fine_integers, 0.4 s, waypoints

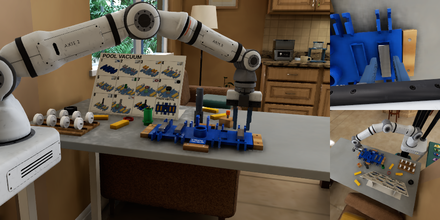R 422 -636 876, -1 0 -100, -5 -100 0, 32. Base. Camera -575 -564 1169, 95 19 -24, 20 -98 2
42191,-63555,87602,31385,-791,-104,3155,0,0,0

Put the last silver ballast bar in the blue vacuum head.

42199,-63562,91270,31387,-794,-84,3155,0,-1,0
